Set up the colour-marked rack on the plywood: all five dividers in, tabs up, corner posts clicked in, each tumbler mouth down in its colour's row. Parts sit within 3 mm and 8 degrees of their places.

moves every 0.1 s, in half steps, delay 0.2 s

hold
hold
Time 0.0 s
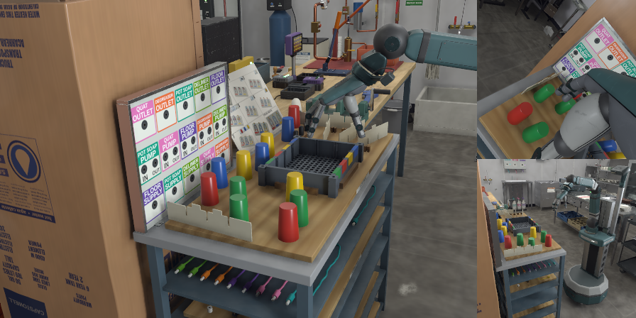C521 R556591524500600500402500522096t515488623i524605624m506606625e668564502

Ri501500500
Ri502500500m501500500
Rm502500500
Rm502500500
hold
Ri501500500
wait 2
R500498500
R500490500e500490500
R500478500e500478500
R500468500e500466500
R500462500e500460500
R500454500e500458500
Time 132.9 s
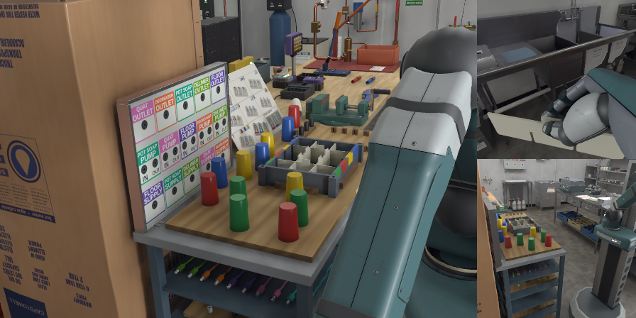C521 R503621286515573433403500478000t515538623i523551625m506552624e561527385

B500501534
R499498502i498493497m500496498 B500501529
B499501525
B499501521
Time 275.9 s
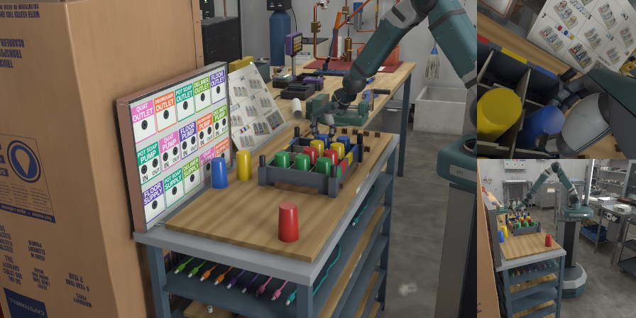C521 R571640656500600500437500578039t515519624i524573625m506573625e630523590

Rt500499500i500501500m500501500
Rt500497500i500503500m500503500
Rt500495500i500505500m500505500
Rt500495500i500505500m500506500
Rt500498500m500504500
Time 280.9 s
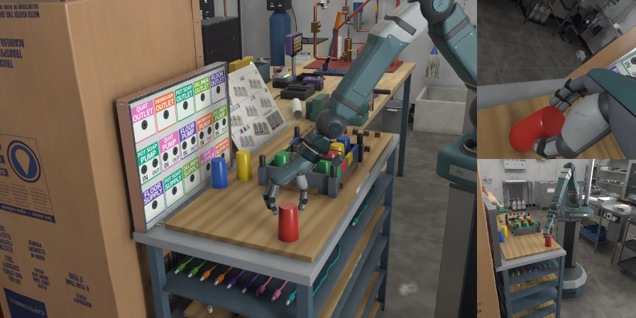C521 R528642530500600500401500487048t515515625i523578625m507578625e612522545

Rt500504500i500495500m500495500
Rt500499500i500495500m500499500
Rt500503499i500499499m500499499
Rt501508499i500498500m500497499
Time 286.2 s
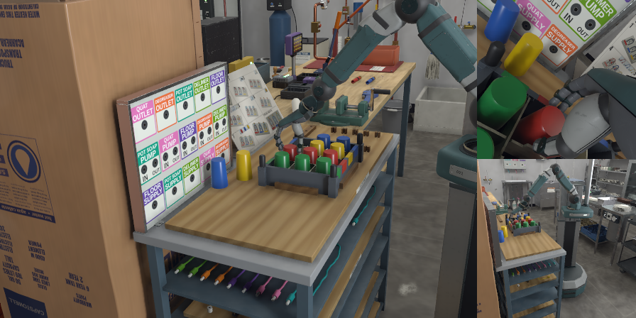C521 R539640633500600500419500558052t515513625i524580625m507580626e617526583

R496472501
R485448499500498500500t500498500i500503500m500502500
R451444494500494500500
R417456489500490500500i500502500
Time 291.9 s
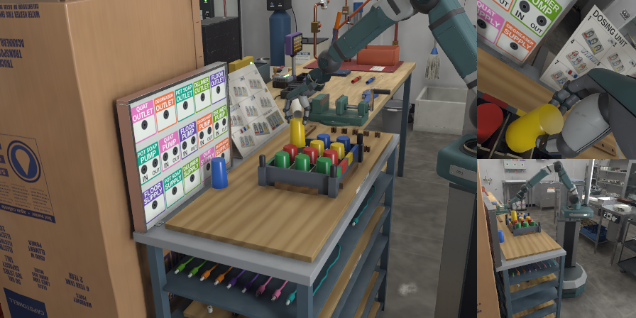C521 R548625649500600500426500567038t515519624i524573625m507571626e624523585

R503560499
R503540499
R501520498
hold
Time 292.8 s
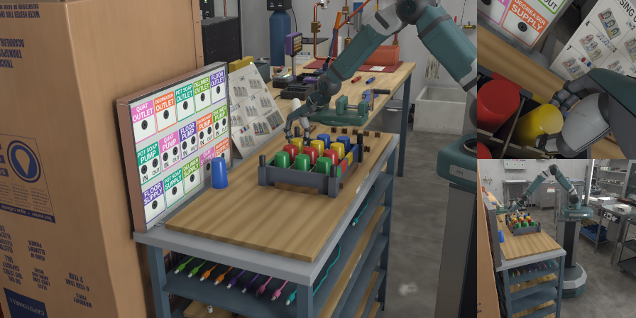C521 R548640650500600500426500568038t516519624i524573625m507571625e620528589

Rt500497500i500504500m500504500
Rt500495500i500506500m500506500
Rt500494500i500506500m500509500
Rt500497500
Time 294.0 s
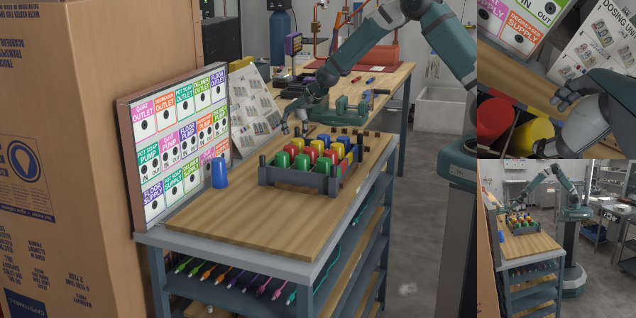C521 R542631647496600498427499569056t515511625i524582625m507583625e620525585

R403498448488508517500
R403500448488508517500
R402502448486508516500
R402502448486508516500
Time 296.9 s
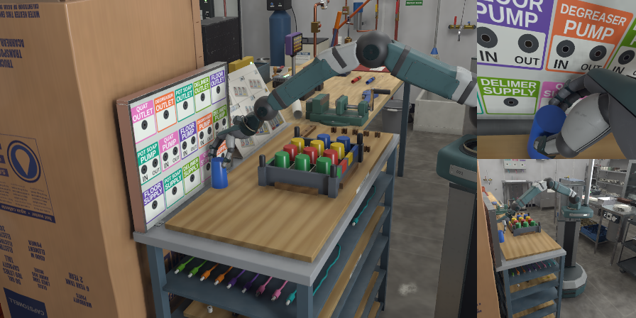C521 R481643616462588473442500581043t515517625i524575625m507576626e591554580

Rt500503499i499499499m500498499
Rt500508499i499498500m500497499
Rt501513498i499497499m500495499
R500494500i500496499
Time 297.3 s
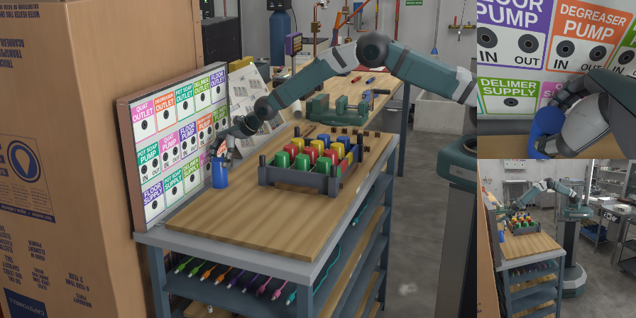C521 R480643616462588473442500581041t515517624i524573625m507574625e591554580

R502468501i500494499m499493499
R506438502
R518416510500502500500i499494499
R533406522500506500500
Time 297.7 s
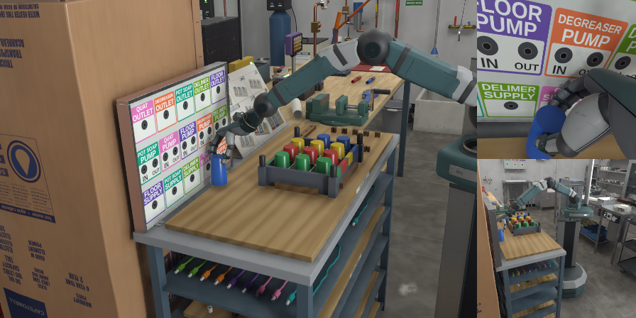C521 R481636616462588473442500581040t515518624i524573625m506574626e592550579

R554416535500508500500
R573430546500512500500
R583450553498514499500
R590466558499514497500
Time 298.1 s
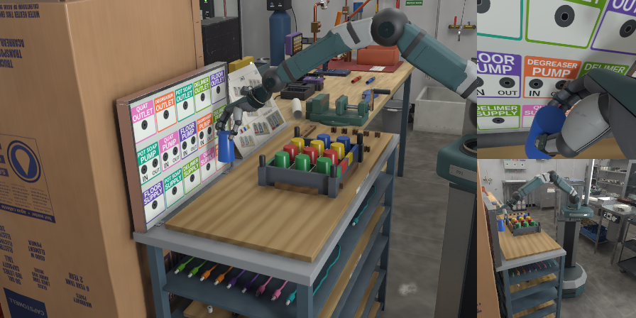C521 R492619623460588475447500585040t515518624i524572625m506573626e603536579

R593482561501514498500
R595490562501516498500
R595496562500518500500
R595498562500518500500
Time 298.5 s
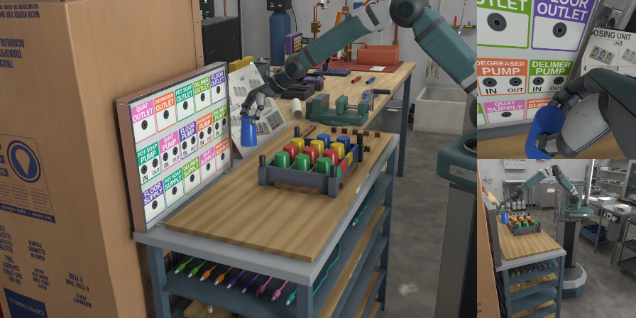C521 R509614634458588479455500589040t515518624i524572625m506573626e612529580

R597500564501518498500
R597500564501518498500
R597502564501520498500t499511498
R597502564500520500500
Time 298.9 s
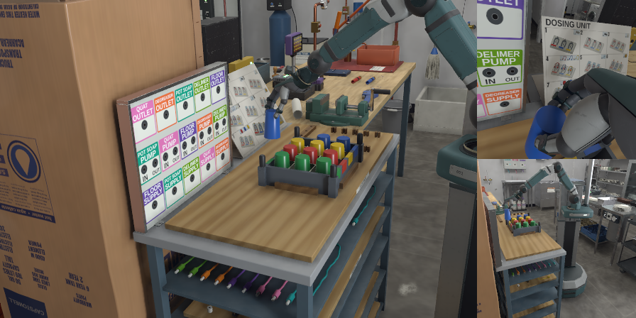C521 R532613649455588486469500595040t515518624i524572625m506573626e624521582

R595510562501520498500
R588524557501518498500
R562540540500512500500
R533548522500508500500
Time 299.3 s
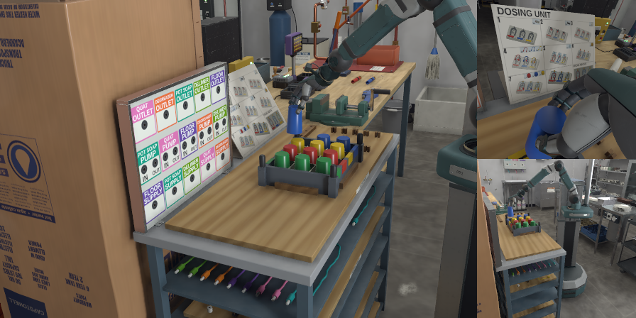C521 R552616661453588492483500599040t514518624i524572625m506573626e631519584

R514532509
R505512504
hold
Rt502511499m500494498
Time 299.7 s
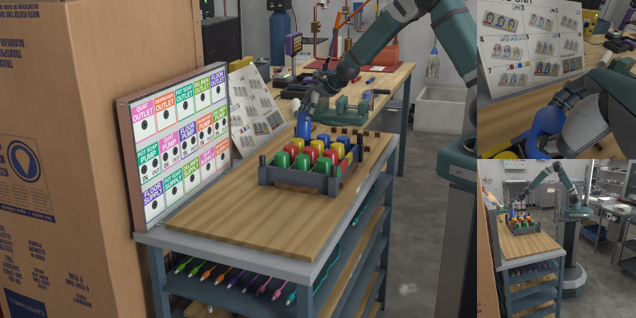C521 R556623664453588494487500599040t514518624i524572625m506573626e631521587

R502504501
R504524501
R508548503499500497500
R503566503
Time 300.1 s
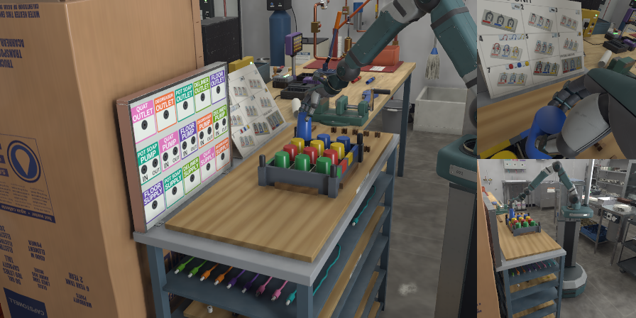C521 R556623664453588494487500599040t515518625i524572625m506573625e631521588

R498572499500500500500
R498560499
R500540500
R500518500
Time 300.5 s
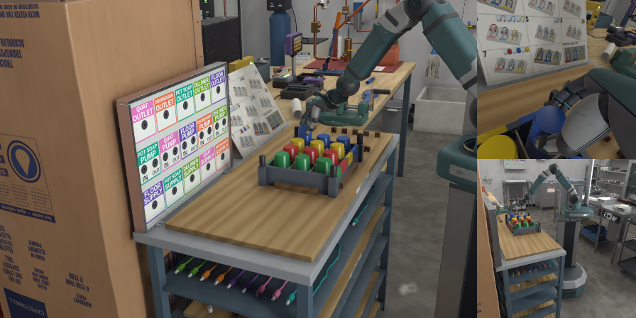C521 R557639665454589493487501599040t515518625i524572625m506573625e625528595

hold
hold
hold
R500500500t500506499i500498500m500497499
Rt499500500i500499500m500499500
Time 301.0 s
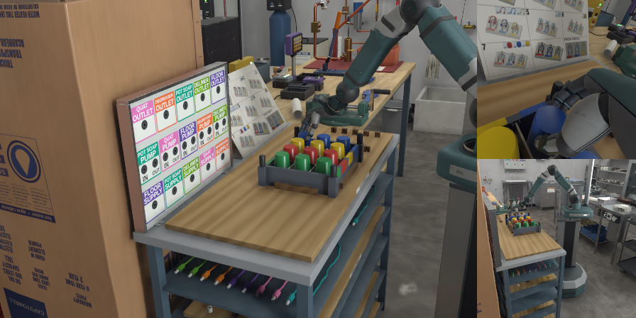C521 R557641665454588493487500599040t515518625i524572625m506573625e624529596

Rt500498500i500502500m500502500
Rt500496500i500504500m500504500
Rt500495500i500507500m500507500
Rt500496500
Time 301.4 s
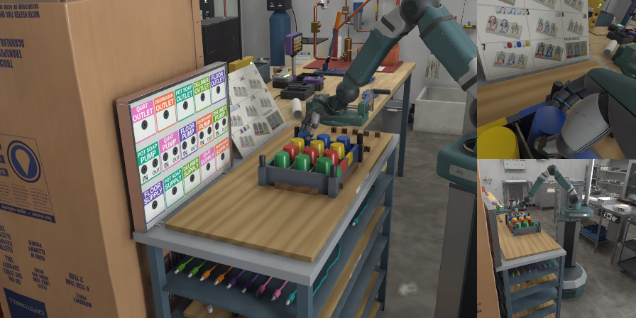C521 R556641665454588493487500599043t515516625i524574625m506575625e624529596

Rt500499500
Rt500501500
R500498500501496496500
R500494500505490491500
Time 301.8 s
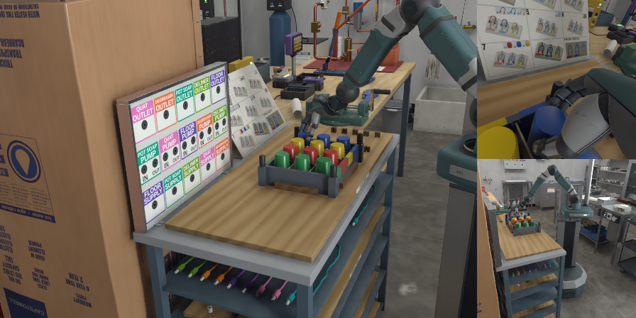C521 R557641665454588493487500599053t515512625i524580625m506581625e624529596

R498488499506484487500
R496486499508480482500
R496484501509476480500
R496484501510474478500
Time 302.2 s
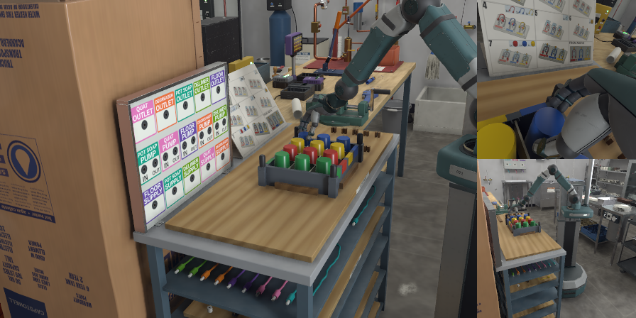C521 R557639665463593493476498597052t515513625i524580625m506581625e625528595

R496486499510474478500
R496486499509474480500
R496486499509474480500
R496484499509474480500
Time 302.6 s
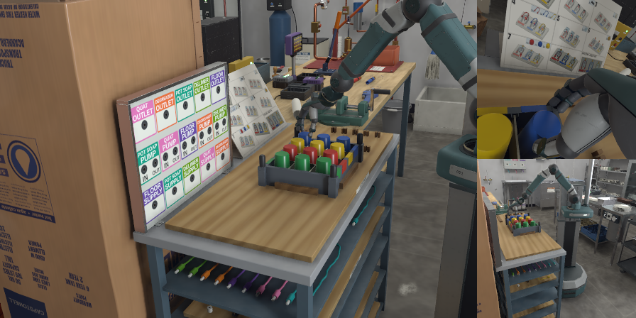C521 R556636665480598494457497590052t515513625i524580625m506581625e625527594

R496484499508474482500
R496486499508474482500
R497472497508478484500
R502444494505484491500
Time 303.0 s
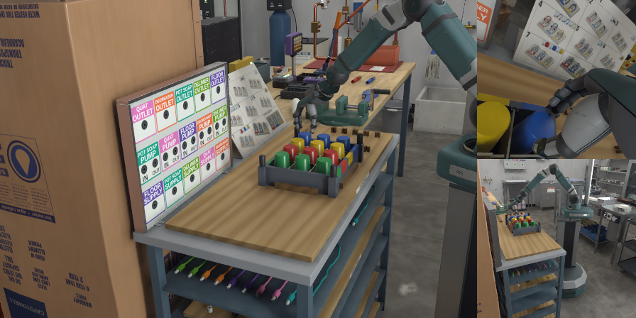C521 R556633665495600498440499580052t515513625i524580625m506581625e625527593

R513424485502492494500
R527416471
R540426456
R553442444
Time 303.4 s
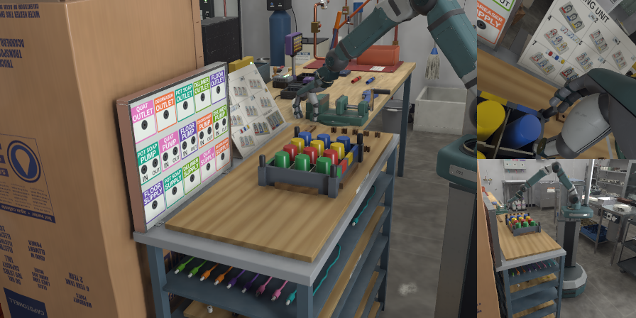C521 R559619661501600500434500575052t515513625i524580625m506581625e631520586

R555460443500502500500
R546474452
R530486468
hold
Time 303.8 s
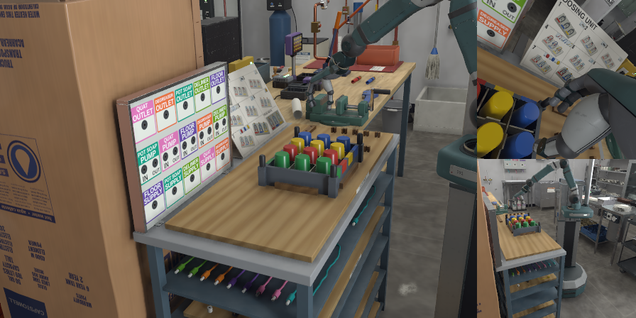C521 R570609650500600500434500575052t515513625i524580625m506581625e642512573

R503500499
hold
R500500500
hold
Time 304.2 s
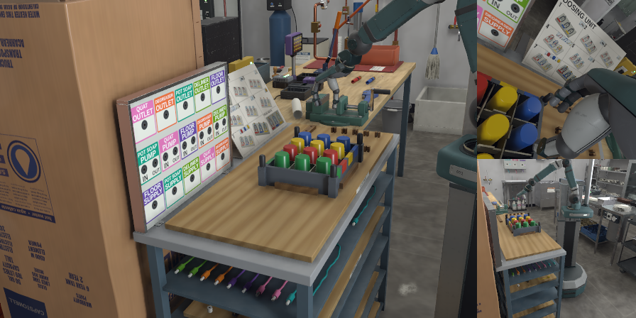C521 R572609648500600500434500575052t515513625i524580625m506581625e643511572

hold
hold
hold
hold
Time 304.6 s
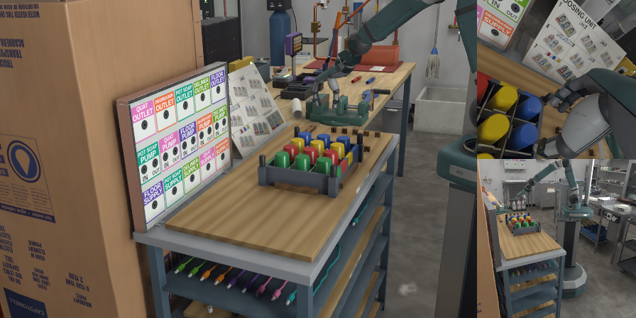C521 R572609648500600500434500575052t515513625i524580625m506581625e643511572

hold
hold
hold
hold
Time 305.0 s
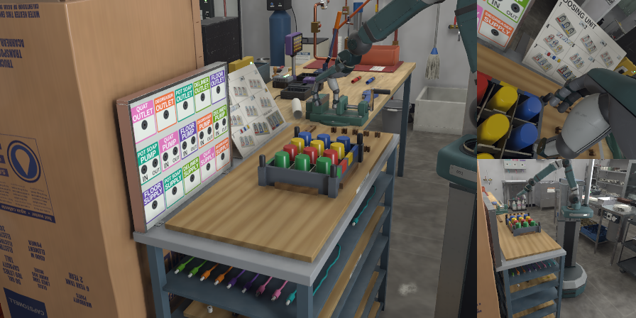C521 R572609648500600500434500575052t515513625i524580625m506581625e643511572

done
